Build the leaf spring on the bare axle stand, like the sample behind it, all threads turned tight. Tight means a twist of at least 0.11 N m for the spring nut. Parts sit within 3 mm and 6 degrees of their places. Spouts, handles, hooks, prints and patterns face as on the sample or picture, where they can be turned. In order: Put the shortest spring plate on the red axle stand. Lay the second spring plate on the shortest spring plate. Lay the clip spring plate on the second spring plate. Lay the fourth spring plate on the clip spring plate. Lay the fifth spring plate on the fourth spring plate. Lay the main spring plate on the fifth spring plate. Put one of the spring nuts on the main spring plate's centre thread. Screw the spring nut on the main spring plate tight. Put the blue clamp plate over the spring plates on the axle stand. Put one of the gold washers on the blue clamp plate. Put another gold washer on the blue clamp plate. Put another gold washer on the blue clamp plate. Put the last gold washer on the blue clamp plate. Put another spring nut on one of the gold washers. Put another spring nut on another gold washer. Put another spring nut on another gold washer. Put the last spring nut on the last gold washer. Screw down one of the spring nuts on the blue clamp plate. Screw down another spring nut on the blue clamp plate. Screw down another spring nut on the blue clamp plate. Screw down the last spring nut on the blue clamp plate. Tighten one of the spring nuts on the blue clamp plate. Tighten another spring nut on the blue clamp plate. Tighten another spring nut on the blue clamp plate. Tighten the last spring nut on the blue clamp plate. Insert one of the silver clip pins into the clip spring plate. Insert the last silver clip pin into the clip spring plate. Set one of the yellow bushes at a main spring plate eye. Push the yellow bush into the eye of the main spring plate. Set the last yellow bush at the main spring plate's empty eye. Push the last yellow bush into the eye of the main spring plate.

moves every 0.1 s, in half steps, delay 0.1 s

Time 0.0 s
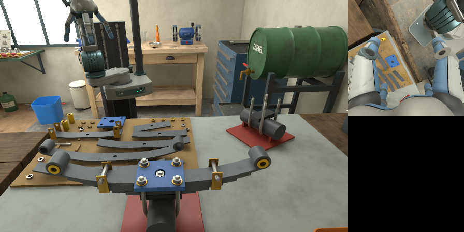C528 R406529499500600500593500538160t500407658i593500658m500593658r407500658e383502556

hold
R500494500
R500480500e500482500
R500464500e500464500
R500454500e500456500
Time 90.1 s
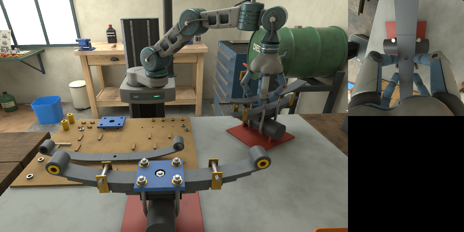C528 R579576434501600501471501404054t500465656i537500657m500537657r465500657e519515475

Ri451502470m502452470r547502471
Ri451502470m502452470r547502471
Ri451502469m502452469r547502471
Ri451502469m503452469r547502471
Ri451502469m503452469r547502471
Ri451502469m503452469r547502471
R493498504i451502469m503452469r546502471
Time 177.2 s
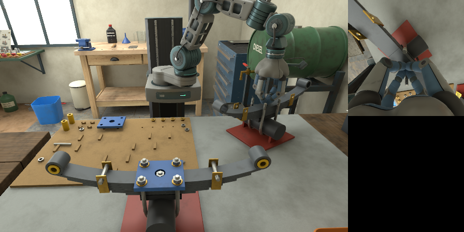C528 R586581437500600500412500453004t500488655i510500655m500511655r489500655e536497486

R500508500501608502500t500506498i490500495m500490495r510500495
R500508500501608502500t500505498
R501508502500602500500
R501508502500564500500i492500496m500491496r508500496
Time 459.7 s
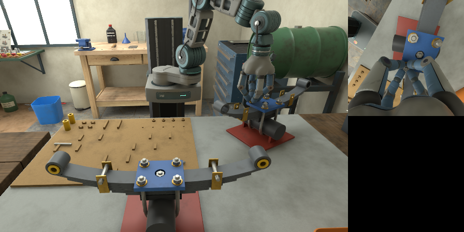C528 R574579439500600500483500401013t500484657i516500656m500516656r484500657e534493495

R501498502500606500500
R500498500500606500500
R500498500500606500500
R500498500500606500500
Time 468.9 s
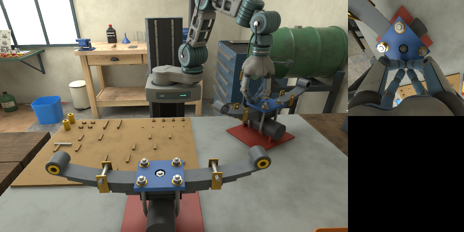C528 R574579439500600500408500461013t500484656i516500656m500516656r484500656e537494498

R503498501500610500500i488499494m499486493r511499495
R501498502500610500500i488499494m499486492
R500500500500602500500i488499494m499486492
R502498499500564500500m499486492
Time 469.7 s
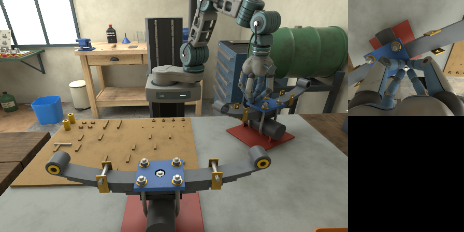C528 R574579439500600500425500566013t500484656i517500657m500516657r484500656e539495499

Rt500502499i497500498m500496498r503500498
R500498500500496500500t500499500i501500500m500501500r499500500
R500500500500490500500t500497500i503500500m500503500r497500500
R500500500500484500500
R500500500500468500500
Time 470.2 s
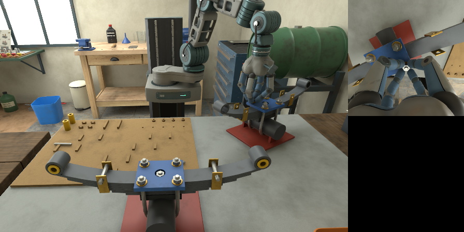C528 R574579439500600500420500560018t500481656i519500657m500519657r482500656e538495499

R500500500500450500500
R500500500500424500500
R500498500500402500500e497500499
R500498500500394500500m500501500r499500500
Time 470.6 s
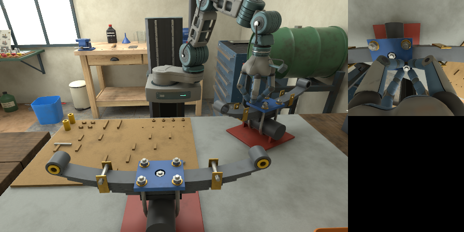C528 R574579439500600500402500521019t500481656i520500657m500519657r481500656e538495498

R500500500500392500500t500499500i501500500r498500500
R499500498499390498500m500501500
R497502499500390500500
R498500501500392500500t500499501r499500501
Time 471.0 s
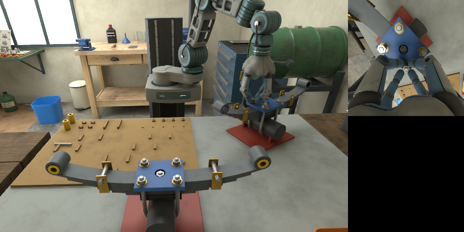C528 R574579439500600500417500444021t500480656i521500657m500520657r480500656e536494498

R500500500500392500500t500499501i501500501m500501501r499500501
R499500498502392499500t500499501r499500501
R500500500502390499500
R500500500500390500500t500499500
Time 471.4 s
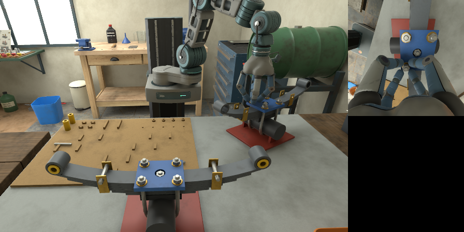C528 R574579439500600500483500401024t500479657i522500657m500522658r479500657e534494496

R500498500500392500500e493498497
R500498500500392500500
R500500500500392500500
R498500501500390500500
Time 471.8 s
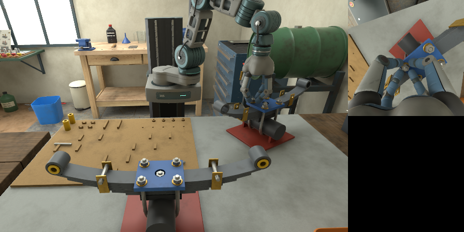C528 R574579439500600500567500426025t500478657i522500658m500522658r478500657e532493494

R498500501500390500500
R500500500500392500500
R500500500500392500500
R500500500500392500500
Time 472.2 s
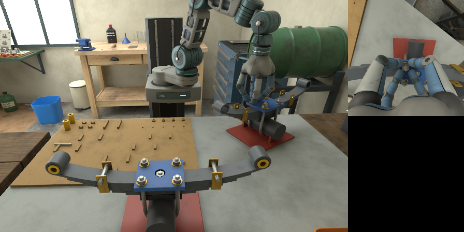C528 R574579439500600500599500488025t500478657i522500658m500522658r478500657e530493492

R500500500500392500500
R499500498500390500500
R499500498500390500500e491500494
R498500501502392499500
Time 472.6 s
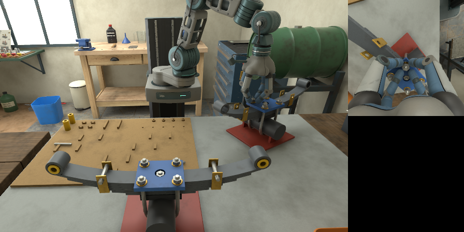C528 R574579439500600500577500564025t500478657i522500658m500522658r478500657e527493489

R501500502500392500500
R499500498499392498500
R499498498499392498500
R500498500500390500500
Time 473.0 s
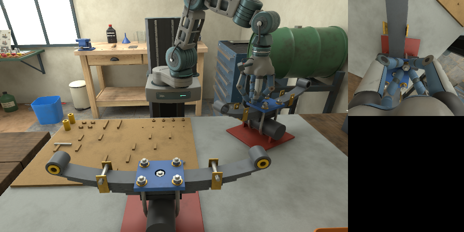C528 R574579439500600500507500600025t500478657i522500658m500522658r478500657e525493488

R500500500500398500500
R500500500500436500500
hold
hold
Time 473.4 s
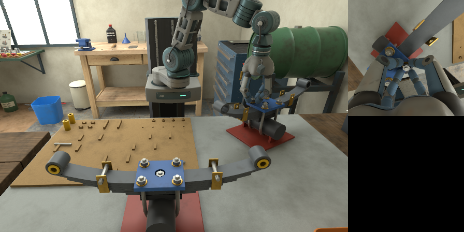C528 R574579439500600500451500587025t500478657i522500658m500522658r478500657e523494486

hold
R498500501500504500500t500505500i495500500m500494500r505500500
R498500501500510500500
R500500500500524500500i495500500m500494500r505500500
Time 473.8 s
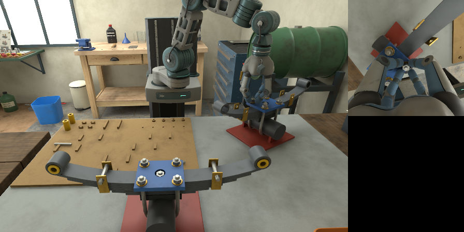C528 R574579439500600500452500588020t500480657i520500658m500520658r480500657e523494486

R500500500500544500500t500501500m500498500
R500500500500572500500t500504498i494500497m500493496r505500497
R500500500500596500500t500507496i488500493m500488493r510500494
R500500500500608500500t500509495i484500491m500485491r514500492e514498515
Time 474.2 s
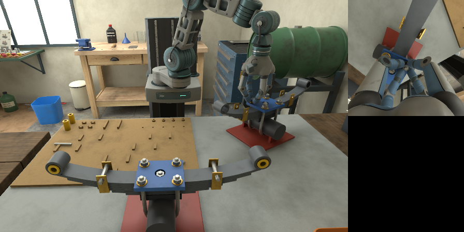C528 R574579439500600500492500600015t500482657i517500658m500516658r483500657e523494486

R500500500500610500500i485500492
R500498500500610500500i486500493
R500498500500610500500m500487493
R500498500500610500500
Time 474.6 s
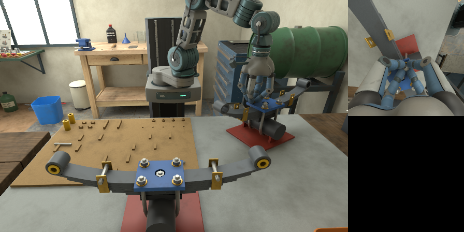C528 R574579439500600500567500574013t500484656i516500657m500515657r484500656e526493489

R500498500500610500500
R500498500500610500500
R500498500501610502500
R501498502502610499500
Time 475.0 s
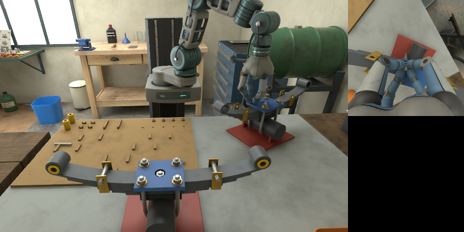C528 R574579439500600500600500502013t500483656i516500657m500515657r484500656e528493491

R501498502500610500500e517500515
R499498503500610500500
R501498502500610500500
R501498502500610500500
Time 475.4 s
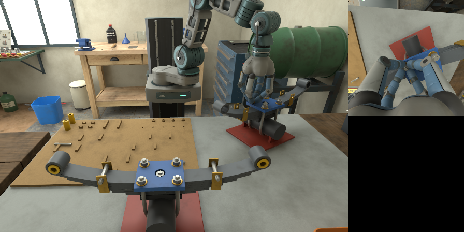C528 R574579439500600500570500428013t500483656i516500657m500515657r484500656e531493493

R501498502500610500500
R501498502500610500500
R501498502500610500500
R501498502500610500500
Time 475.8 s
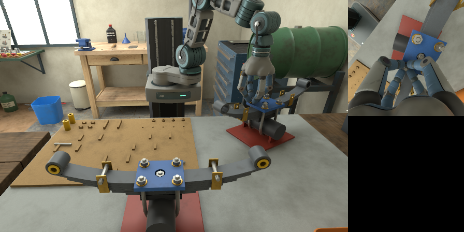C528 R574580439500600500495500400013t500484656i516500657m500515657r484500656e533494495

R501498502500610500500
R501498502500610500500
R501498502500610500500
R501498502500610500500
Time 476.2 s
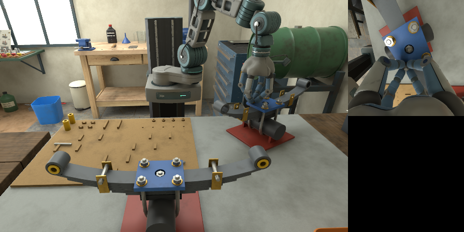C528 R574580439500600500424500435013t500484656i516500657m500516657r484500656e536494497

R501498502500610500500
R501498502500610500500
R501498502500610500500
R501498502500610500500
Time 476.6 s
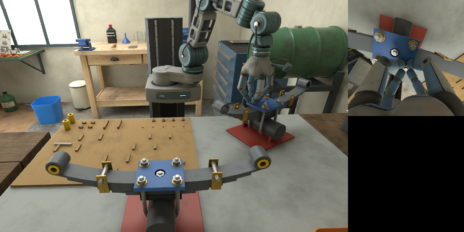C528 R574580439500600500401500511013t500484656i516500657m500516657r484500656e537495498

R501498502500602500500
R501498502500564500500
R500498500500524500500
hold
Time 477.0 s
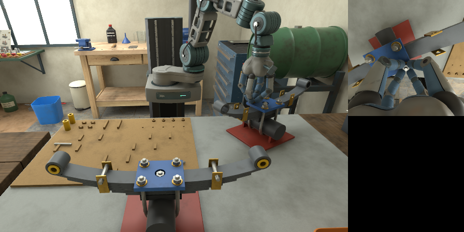C528 R574580439500600501424500565013t500484656i516500657m500516657r484500656e538495499

Rt500505498i488500494m499489495r510500495
Rt500504499i490500495m499491496r508500496
Rm499491496
Rm499491495
R501498502m499490495
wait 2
R500498500500498500500t500502499i495500498m500495498r504500498
Rt500501500i499500500m500501500r499500500
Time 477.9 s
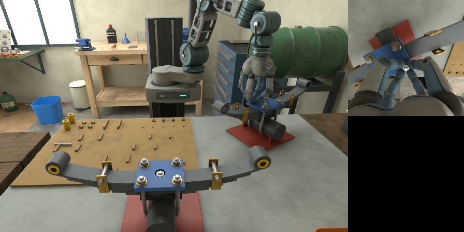C528 R574580439500600500424500565014t500483657i517500657m500516657r484500656e538495499

R500498500500494500500t500498500i502500500m500502500r498500500e505502504
R500498500500486500500t500496500i504500500m500503500r496500500
R501498502500468500500
R500500500500448500500r498500500
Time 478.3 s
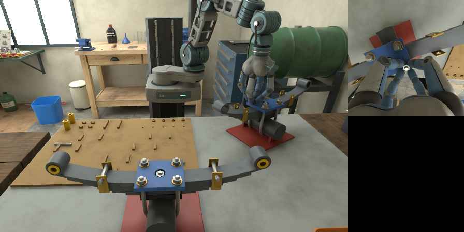C528 R574579439500600500419500558019t500480657i520500657m500519657r481500657e539496499

R499500498500424500500m500502500
R499500498500404500500
R498500501500394500500
R498500501499390498500m500501500r499500500
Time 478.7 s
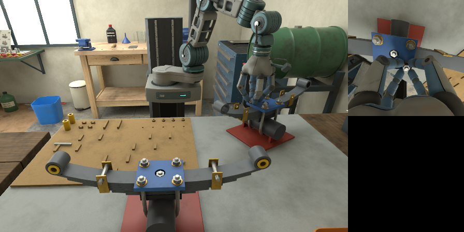C528 R574579439500600500400500502022t500479657i521500657m500521657r480500657e538495498

R500500500499390498500t500499500i501500500m500501500r499500501
R499498498500392500500r498500501
R500498500500392500500
R500500500500392500500
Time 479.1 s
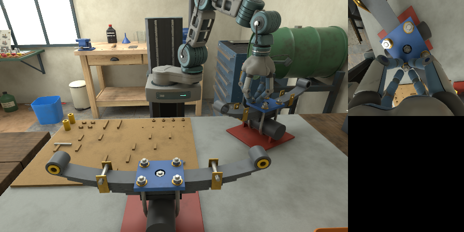C528 R574579439500600500437500422024t500478657i522500657m500522657r479500657e535494497

R500500500500392500500e496500493
R499500498500390500500
R500500500500390500500
R498500501500392500500
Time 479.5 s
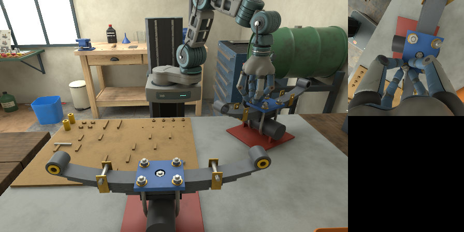C528 R574579439500600500514500401024t500478657i522500658m500522657r478500657e533493495

R498500501500392500500
R500498500500392500500
R500498500500392500500
R500500500500390500500
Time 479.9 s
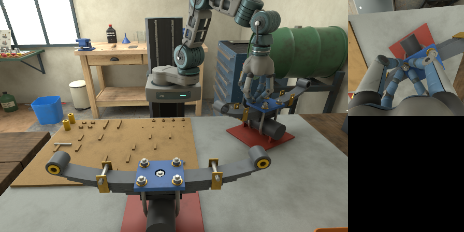C528 R574579439500600500574500433024t500478657i522500658m500522657r478500657e531493494

R500500500500390500500
R500500500500392500500
R500500500500392500500e493500493
R500500500500392500500
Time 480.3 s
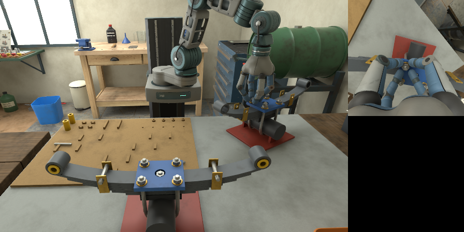C528 R574579439500600500600500508024t500478657i522500658m500522657r478500657e528493491

R500500500500390500500
R497500499500390500500
R497498499500392500500
R501498502500392500500
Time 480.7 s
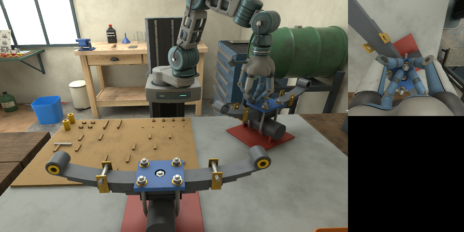C528 R574579439500600500563500578024t500478657i522500658m500522657r478500657e526493489

R500500500499392498500
R500500500499392498500
R500498500500392500500
R500498500500398500500
